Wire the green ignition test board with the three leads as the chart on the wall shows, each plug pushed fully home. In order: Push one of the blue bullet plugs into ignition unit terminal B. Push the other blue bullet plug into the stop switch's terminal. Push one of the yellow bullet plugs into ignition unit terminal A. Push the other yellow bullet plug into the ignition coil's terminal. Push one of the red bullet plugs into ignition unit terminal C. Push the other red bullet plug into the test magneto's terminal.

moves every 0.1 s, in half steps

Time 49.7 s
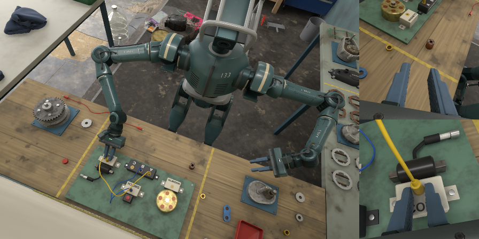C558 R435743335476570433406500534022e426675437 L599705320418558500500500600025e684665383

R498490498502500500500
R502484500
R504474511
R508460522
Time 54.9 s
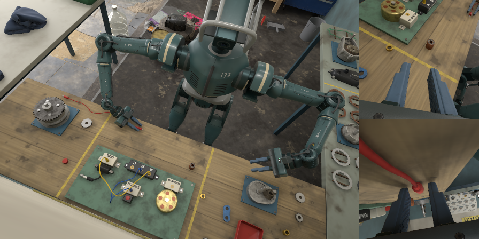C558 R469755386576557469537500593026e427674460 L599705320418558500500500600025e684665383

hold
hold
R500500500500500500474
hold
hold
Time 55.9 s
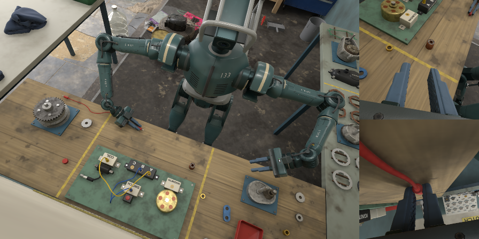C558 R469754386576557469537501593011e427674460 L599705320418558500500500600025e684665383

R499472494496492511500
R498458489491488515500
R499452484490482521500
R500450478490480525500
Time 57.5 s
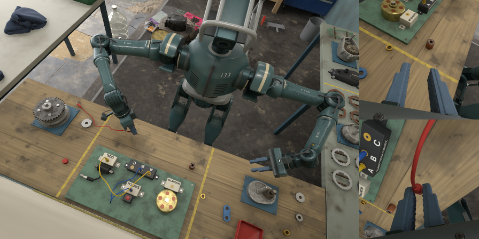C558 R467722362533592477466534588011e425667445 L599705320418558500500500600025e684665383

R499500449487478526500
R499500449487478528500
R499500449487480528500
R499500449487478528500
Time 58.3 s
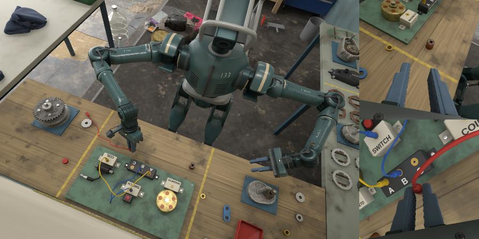C558 R467722338500593464425524561011e428665422 L599705320418558500500500600025e684665383

R500506453487478526500
R499514459487478526500e511498470
R499532471487480526500e508502479
R497546481487480526500
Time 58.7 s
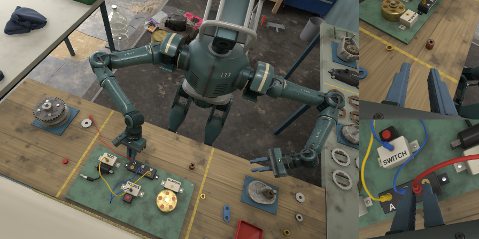C558 R466725329488588454412512546011e431665415 L599705320418558500500500600025e684665383

R497552491488482522500
R499546496491486519500
R500532500494490511500
R500518500497494506500
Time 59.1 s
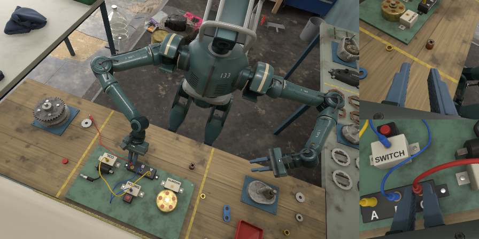C558 R466735328481583447406501535011e431669414 L599705320418558500500500600025e684665383

hold
R500502500
hold
hold
R500504500
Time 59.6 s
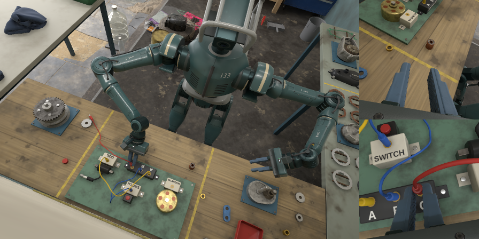C558 R466736328481582446406501535011e431670414 L599705320418558500500500600025e684665383

R502508500
R502512500
R500516500
R500520502
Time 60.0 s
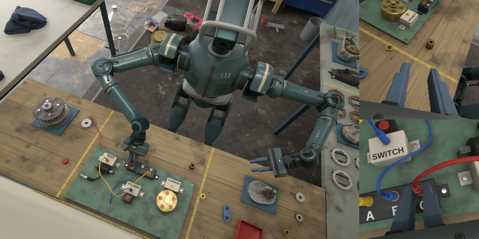C558 R466738328481582446406501535011e432671413 L599705320418558500500500600025e684665383

R500520502
R499524504
R499530506
R499532506
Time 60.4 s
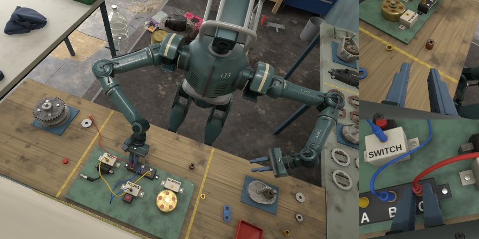C558 R466741327481581445406501534011e432673413 L599704320418558500500500600025e684665383

R499538508
R499534508
R499536508
hold
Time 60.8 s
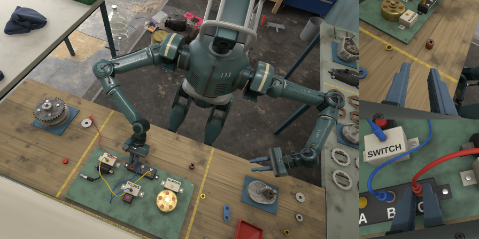C558 R466742327480580443406501534012e432674413 L599704321418558500500500600025e684665383

R498536510
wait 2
R499532508
R499526508511500498515
R499516506
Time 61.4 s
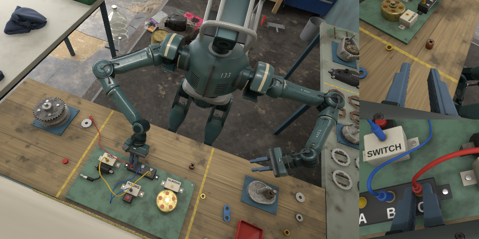C558 R466743327480580444406500534014e432674413 L599705320418558500500500600025e684665383

R500504502
R496496499
R498490500
R503478507
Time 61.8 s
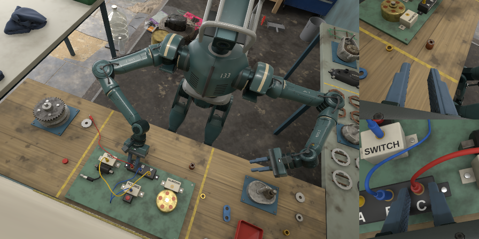C558 R466743328480582447406500534026e432673413 L599705320418558500500500600025e684665383

R506466513
R507450519
R508438526
R507432532500502498500
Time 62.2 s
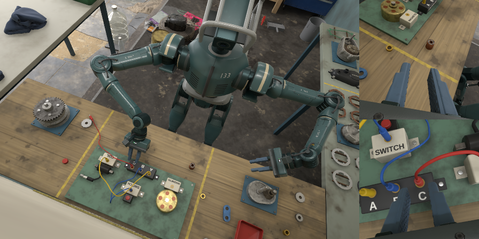C558 R467732332481582446406500534026e430669417 L599704320418558500500500600025e684665383

R501438541501506494500
R486448554504510489500e484474554
R472456566505516483500
R464462577506520477500
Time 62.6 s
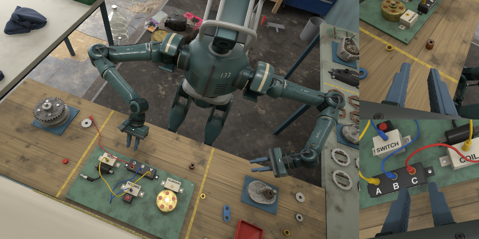C558 R465720344484585449409507542026e427663429 L599705320418558500500500600025e684665383

R461466582509522473500
R459464584509522473500
R459466584507522473500
R460468578507522475500
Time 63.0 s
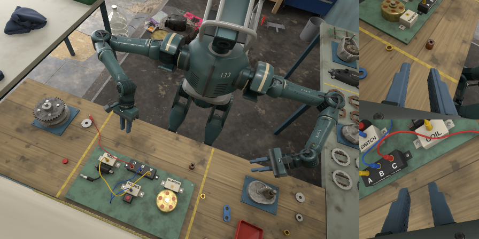C558 R456712362494589456421522557026e425664454 L599705320418558500500500600025e684665383

R463472569508518479500
R477480547507512485500
R487488526504508491500
R494496509
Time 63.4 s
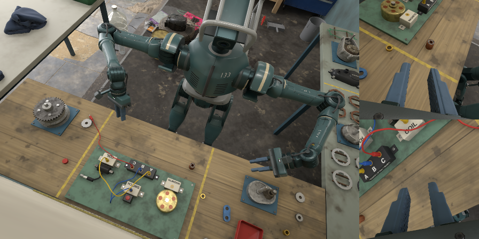C558 R451707374501591460430530565026e428666467 L599705320418558500500500600025e684665383

hold
hold
B499499500
B499497500
B500494500
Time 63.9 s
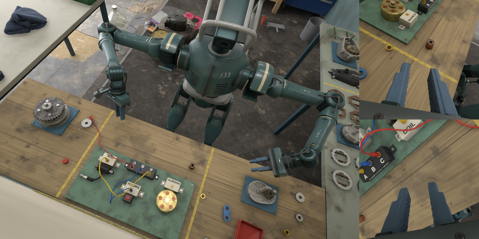C558 R450707374501592460431529566026e428666468 L599705321418558500500500600025e684665383

B500490500
R498502500 B500486500
B500483500
B500481500
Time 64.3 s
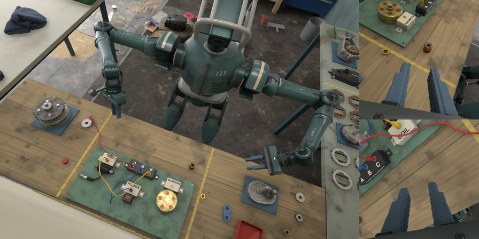C558 R445707376501592460431529566026e422666470 L593705323418558500500500600025e678665385

B499478500
B499476500
B499473500
B499471500
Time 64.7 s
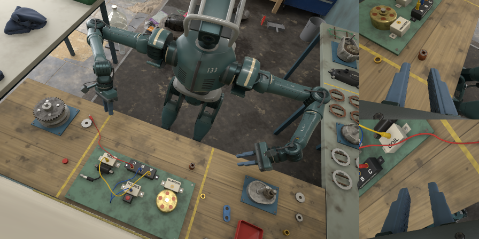C558 R435707380501592460431529566026e412666474 L583705327418558500500500600025e669665389

B499469500
B500467500
B500465500
B499464500
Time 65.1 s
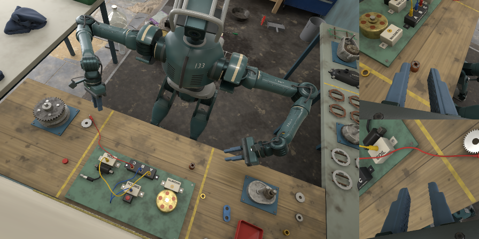C558 R421707385501592460431529566026e399666479 L570705332418558500500500600025e655665394

B499462500
B499462500
B499462500
B499462500
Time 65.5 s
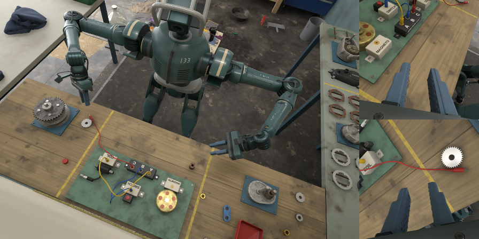C558 R405707391501592460431529566026e383666485 L554705338418558500500500600025e639665401

B499462500
B499462499
B499463499
B499464500
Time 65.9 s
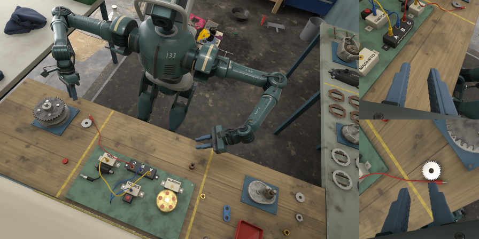C558 R389707398501592460431529566026e368666492 L538705344418558500500500600025e623665406

B499465500
B499467500
B499469500
B499471500
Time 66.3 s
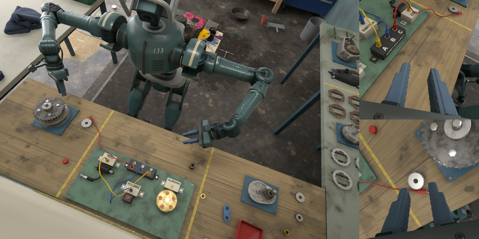C558 R376707403501592460431529566026e354666497 L524705349418558500500500600025e610665412

B500473500
B500476500
B500479500
B499482500
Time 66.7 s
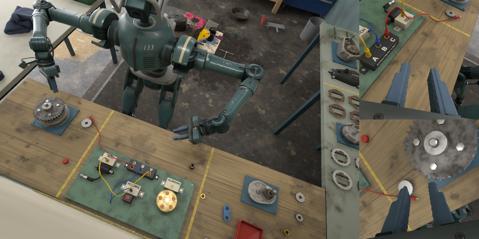C558 R365707407501592460431530566026e343666501 L514705353418558500500500600025e599665416

B499485500
B500487500
B500490500
B500494500
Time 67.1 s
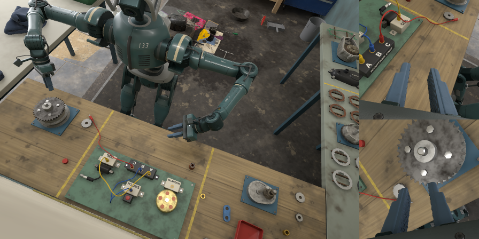C558 R360707409501592460431530566026e338666503 L508705356418558500500500600025e594665418

hold
hold
hold
hold
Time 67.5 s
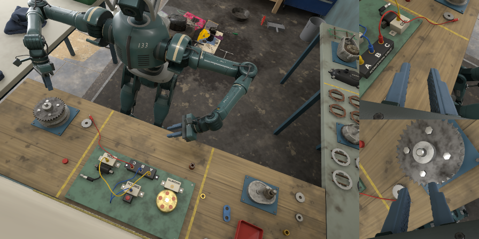C558 R360707409501592460431529566026e338666503 L508705356418558500500500600025e593665418

L493502503500502500516
L483506505500504500500
L461512511500510500500
L440518518500514500500
